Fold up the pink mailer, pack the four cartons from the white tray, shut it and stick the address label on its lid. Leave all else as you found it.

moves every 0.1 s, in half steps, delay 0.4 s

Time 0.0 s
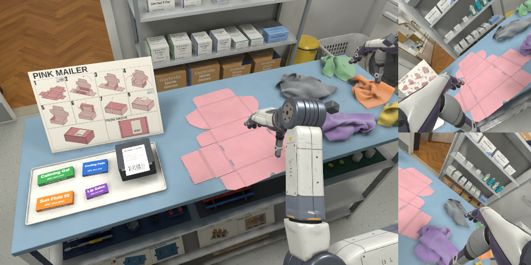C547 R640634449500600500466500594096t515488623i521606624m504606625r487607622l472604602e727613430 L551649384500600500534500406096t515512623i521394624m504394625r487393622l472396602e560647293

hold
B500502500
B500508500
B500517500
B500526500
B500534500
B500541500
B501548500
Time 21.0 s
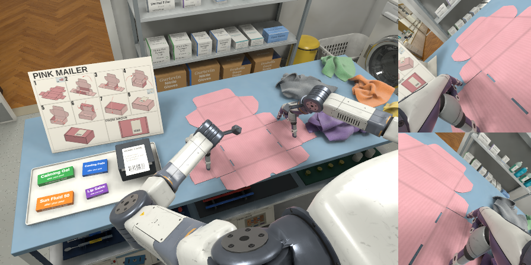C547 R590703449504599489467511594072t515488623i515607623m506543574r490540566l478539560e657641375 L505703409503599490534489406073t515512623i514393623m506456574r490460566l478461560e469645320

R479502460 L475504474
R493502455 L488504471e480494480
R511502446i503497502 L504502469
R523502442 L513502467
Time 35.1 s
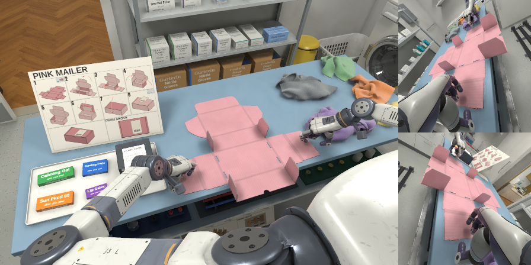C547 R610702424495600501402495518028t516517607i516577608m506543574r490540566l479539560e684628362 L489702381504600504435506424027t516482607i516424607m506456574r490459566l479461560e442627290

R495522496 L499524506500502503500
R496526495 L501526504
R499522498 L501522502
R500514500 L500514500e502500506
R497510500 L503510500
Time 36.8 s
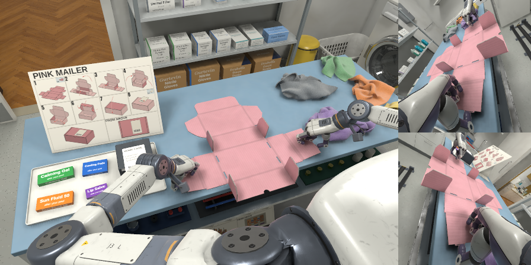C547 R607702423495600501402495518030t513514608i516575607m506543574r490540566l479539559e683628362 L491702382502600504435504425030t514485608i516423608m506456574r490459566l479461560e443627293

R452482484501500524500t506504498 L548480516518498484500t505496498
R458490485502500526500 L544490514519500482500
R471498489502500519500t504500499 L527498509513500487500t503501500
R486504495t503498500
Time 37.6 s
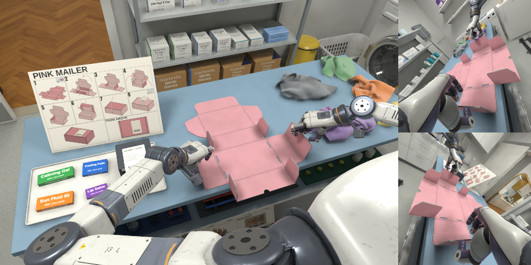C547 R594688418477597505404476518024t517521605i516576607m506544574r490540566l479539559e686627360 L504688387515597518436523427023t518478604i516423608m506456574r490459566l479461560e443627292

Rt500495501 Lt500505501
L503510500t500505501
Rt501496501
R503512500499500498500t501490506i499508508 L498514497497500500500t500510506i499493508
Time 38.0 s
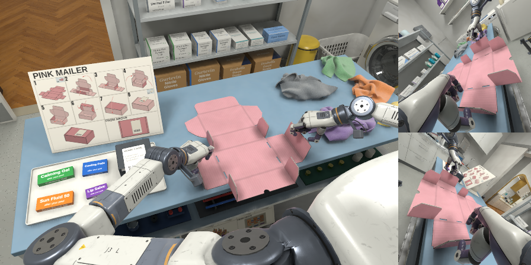C547 R594688418476597505405476518025t517520605i516576607m506544574r490540566l479539559e685627360 L504688387515597519436524427025t517480605i516423608m506456574r490459566l479461560e443627292

R521518507498500491500t501481516i499517518 L481520492494500505500t500518515i499485517
R538522513495500484500t501471516i500524515 L463524488489504509500t497522517i499487515
R548528513494500479500t503469508 L457528490489516506500t502514513
R538502526495496481500t502486499i501509499 L456512502497526500500t504500504
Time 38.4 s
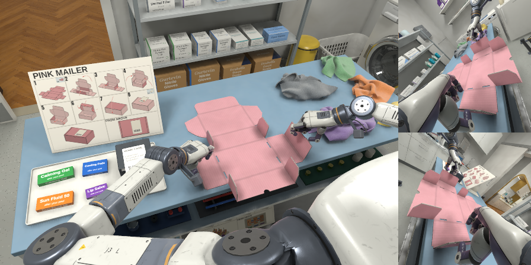C547 R594687418476597505405476518027t516518606i516576607m506544574r490540566l479539559e686627360 L504687387515597518436524427028t516483606i516423608m506456574r490459566l479461560e443627292

R505460536498482484500t499498500e477486538 L458504502502528499500t502494501e501496504
R465438537500468490500t499504502 L469512496503524498500e504506505
R431444526501458492500 L483528498505514496500e509518505
R415470511501454492500t500503501 L494538502504506495500t500499500e510522500
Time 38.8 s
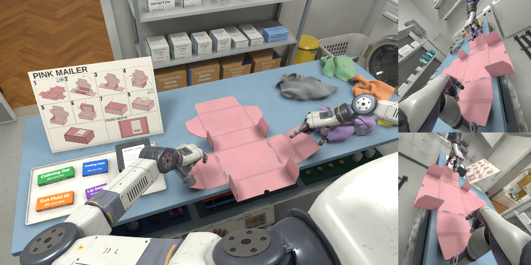C547 R601690420486599502403486518070t516488623i515602625m506544574r490540566l479539559e686626361 L498691385511599512432516428058t513505624i515408625m506456574r490459566l479461560e442626292

R402486498501452492500 L500526503e507514499
R399500485499456493500
R407522478501468494500
R422548477500482497500
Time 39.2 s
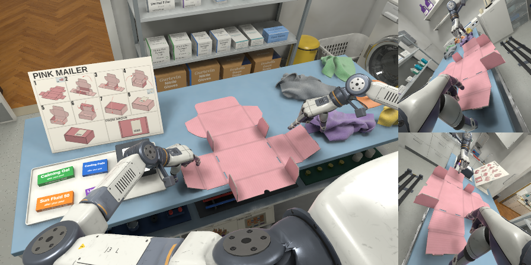C547 R597681427494600500400494499073t515486622i516605624m506544574r490540566l479539559e678625371 L492693385515598512422519440052t515499625i515408625m506456574r490459566l479461560e443627293

R448574485
R473586491500498500500
R490582497
R497566500
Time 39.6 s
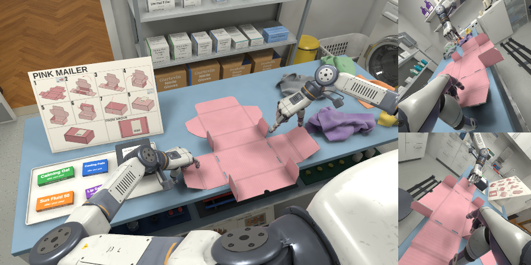C547 R577681425499600500405499470071t515488623i516605624m506544574r490540566l479539559e659630381 L492697385516598512422520441052t515499625i515408625m506456574r490459566l479461560e444629293

R500552500
R500540500 L506500501
R498534501 L521496507
R501536502i499501500e492506499 L537492515
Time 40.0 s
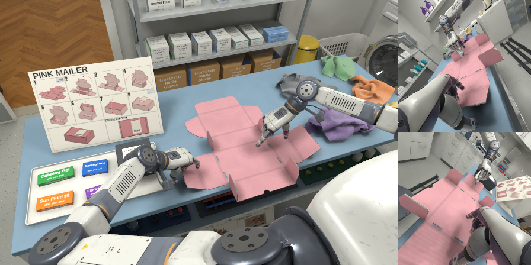C547 R570697422500600499406500467071t515488623i516605624m506544574r490540566l479539559e651637381 L492696385516598512422520441052t515499625i515408625m506456574r490459566l479461560e444629293

R502536503 L543486520
Rt499504501 L543484522498500501500
Ri499502499 L541482524496500505500
R504536502t498505501i498502499 L543484522493498508500
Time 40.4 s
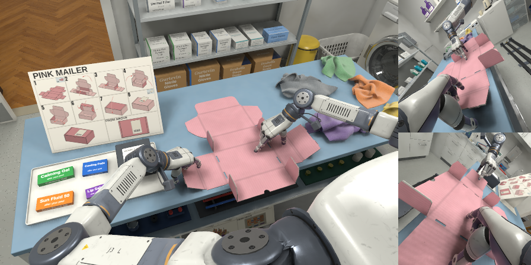C547 R569704423499600500406499467073t516486622i516605624m506544574r490540566l479539559e648640380 L493696385516598513422521441052t515499625i515408625m506456574r490459566l479461560e444629294

L547486524490500510500
Rt497506502 L551488526489500511500t500498500
L552484528487500515500t501497500e518480562
Rt497506501i497501499 L553476529486500518500
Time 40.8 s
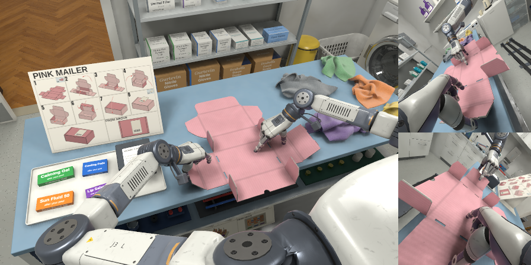C547 R569704423499600500406499466074t517485622i517605624m506544574r490540566l479539559e648639380 L502692388514598512421519441053t515500624i515408625m506456574r490459566l479461560e445628299

Rt497506501 L555470531488500517500
Rt497507501 L556472530487500515500t501496500
L559478530487500515500
Rt497507501 L562486530485500517500t501496501
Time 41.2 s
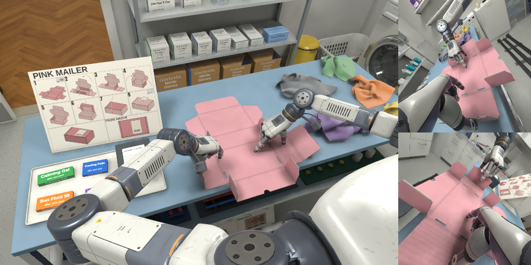C547 R569704423499600500406499466073t516486622i516606624m506544574r490540566l479539559e648639380 L512688391506600505420508440054t514501624i515408625m506456574r490459566l479461560e448625309

Ri497498500 L565496531486500518500t501496501
Rt496506501i497496501 L565506531485500519500
Ri497494502 L562518530485500519500e572490570
Ri498492502 L558526529485500519500e574490562
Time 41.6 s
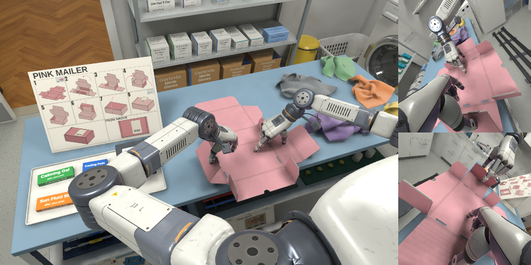C547 R569704423500600500406500466073t516486622i516607623m506544574r490540566l479539559e648639380 L523682395494600496420493440052t515500624i515408625m506456574r490459566l479461560e454622323

Ri498491502 L544536524485500517500t501497500
Rt496507501i498490502 L524540517488500514500
Ri498489503 L488540504492500509500
Ri498488503 L465534497496500505500
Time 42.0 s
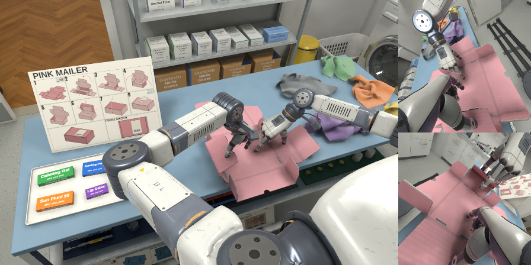C547 R569704423500600500406500466074t516486622i515607623m506544574r490540566l479539559e648639380 L536682400481597486423476441051t515498624i515408625m506456574r490459566l479461560e468620338

Rt495507501i498486504 L468522497t501499500
Ri498485503
Lt501499501
hold
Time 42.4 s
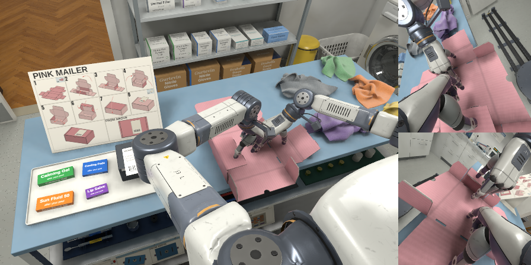C547 R569704422499600500406500466074t516486622i515606623m506544574r490540566l479539559e648639380 L541688401471593478426463444050t515497624i515408625m506456574r490459566l479461560e478620345

Ri499487503
hold
hold
Lt501499500
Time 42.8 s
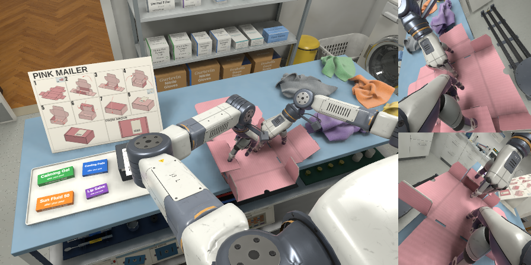C547 R569704422499600500406499466074t515484621i515604624m506544574r490540566l479539559e648639380 L537690400470593478426462444051t515498624i515408625m506456574r490459566l479461560e476621343

hold
L498504507t501498500i500502499
L487470503507498489500t501494496i500510487
L472424499517498476500t501490489i501513482
L458404492524496469500t501487483i502510485
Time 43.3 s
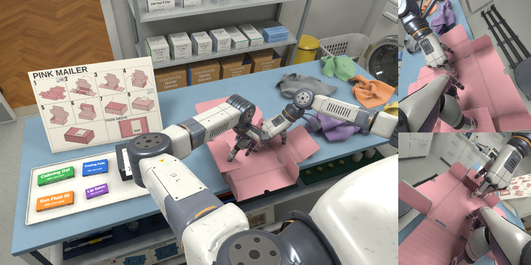C547 R569704422499600500406499466074t515485621i515604624m506544574r490540566l479539559e648639380 L537690400470593478426463444052t515499625i515408625m506456574r490459566l479461560e476621343

Rt495508501 L454412483525492468500t501492489i501503494e405480420
L470448475522480473500t499497502i500502502l500500499
L491478469521466478500t499496500i500506499m500500498r500500498l500500498
L512504463519456482500t499501497i500500499m500500501r500501500l500501500
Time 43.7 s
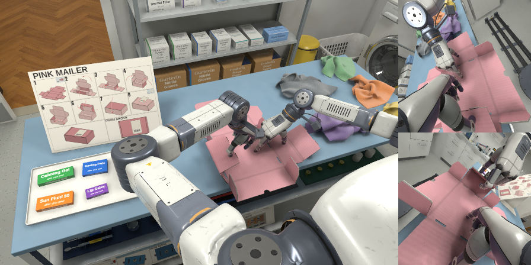C547 R569704422499600500406499466074t515485621i515605624m506544574r490540566l479539559e648639380 L534680399479597486423475441036t516490618i516421610m506456574r490459566l479461560e469619339

Rt495508502 L521512461519452485500t500499493m500500501r500500501
Rt495509502 L523516462517450486500t500500496l500500501
L523518462517450486500i500499500
Rt495509502 L530526464521450488500
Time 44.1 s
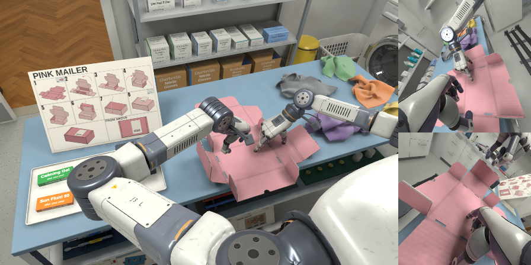C547 R569704422499600500406499467074t515485621i515605624m506544574r490540566l479539559e648639380 L531670393497600501432499426026t516483612i516427608m506456573r490460565l479461558e453618324

L539536465524450492500
L551548468525450493500
L559560469525450496500e593612470
Rt495509501 L561568470526452498500e605604472
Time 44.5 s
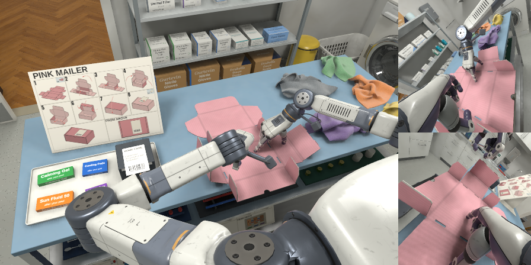C547 R569704422498600500406498467074t515484621i515604624m506544574r490540566l479539559e648639380 L536672383504599515462516409028t516483607i516423607m506456574r490460566l478461560e452629313

L557572476526456500500e605590469
L540572486520464502500e589566471
Rt494508501 L523566500512474503500e562540479
L509552505507484502500
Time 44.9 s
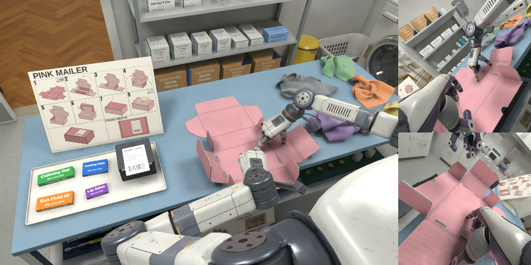C547 R569704422498600500406498467074t515484621i515604624m506544574r490540566l479539559e648639380 L546681376501594533497533406028t516483607i516423607m506456574r490460566l478461560e465651306

Rt494509502 L503534508504492502500
Rt494508501 L501520507501496502500
Rt494509502 L499514508500498500500
hold
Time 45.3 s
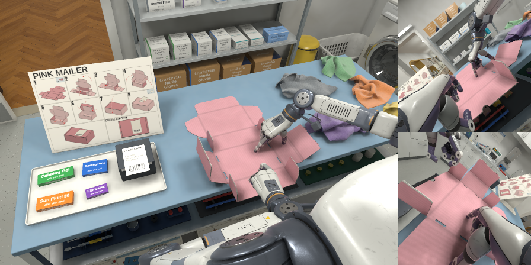C547 R569704422499600500406499467074t515485621i515605624m506544574r490540566l479539559e648639380 L553694373491589545518546413028t516483607i516423607m506456574r490460566l478461560e483665300

hold
hold
Rt495509501
hold
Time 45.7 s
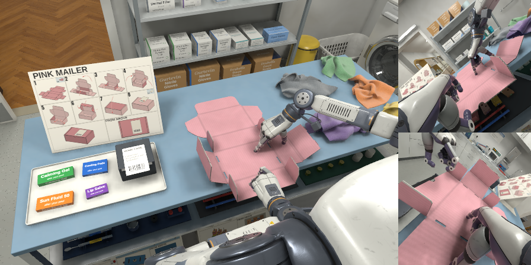C547 R569704422499600500406499467074t515484621i515604624m506544574r490540566l479539559e648639380 L554697373489588546520547414028t516483607i516423607m506456574r490460566l478461560e486666299

L499506508
Rt496508501 L499506511
Rt497509502 L497508512
L497506512
Ri499487503
hold
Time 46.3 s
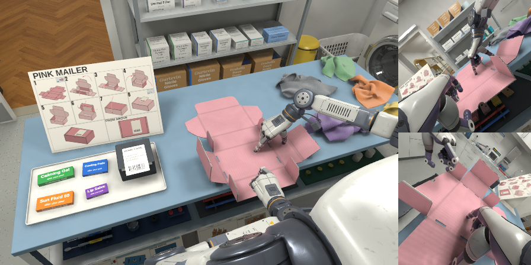C547 R569704422499600500406499467074t515485621i515605624m506544574r490540566l479539559e648639380 L554698373489588546520547414028t516483607i516423607m506456574r490460566l478461560e486666299

hold
Ri499487503
hold
Rt497508501
hold
hold
Rt497509502
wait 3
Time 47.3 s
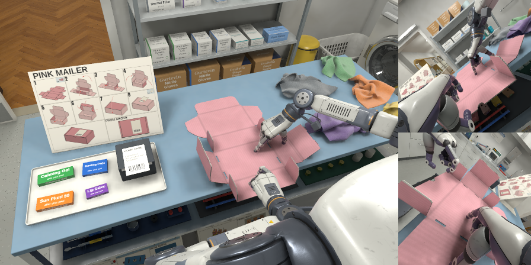C547 R569704422499600500406499466074t515485621i516605624m506544574r490540566l479539559e648639380 L554698374489588546520547414028t516483607i516423607m506456574r490460566l478461560e486666299

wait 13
Rt497508502
hold
Ri498487503
Rt497508501
hold
L499514508500500500500
L497534510503498500500
L495546514
L495550516503500500500e504502502
Rt497508502 L491538527503500500500
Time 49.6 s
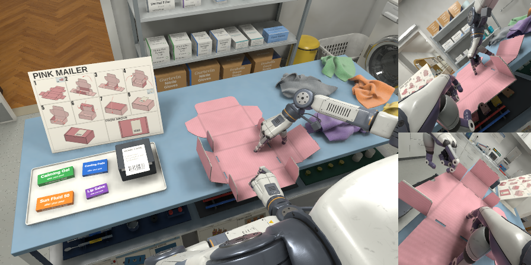C547 R569704422499600500406499466074t515485621i515605624m506544574r490540566l479539559e648639380 L554698374489588546520547414028t516483607i516423607m506456574r490460566l478461560e486666299

L487528538
L487500538494500499500
Rt497509502 L489470529485498497500
L491448525475496494500
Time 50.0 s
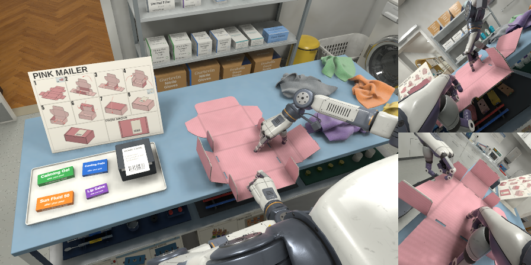C547 R569704422499600500406499466074t515485621i515605624m506544574r490540566l479539559e648639380 L553706376488587548520550415028t516483607i516423607m506456574r490460566l478461560e487667298

L490444533471496492500e492482539
L492454532474500492500t500498499
L494474522
Ri500487503
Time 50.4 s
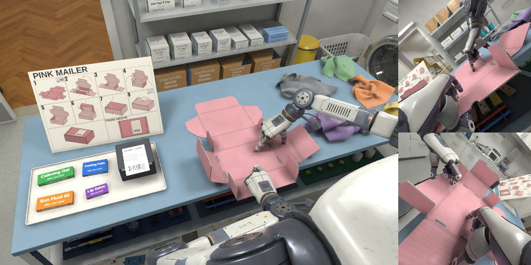C547 R569704422499600500406499466074t515484621i515604624m506544574r490540566l479539559e648639380 L551704381489590543522544413029t516484607i516423607m506456574r490460566l478461560e487666301

L501500507t501498498
Lt501498498
Lt501498498
Ri500487503
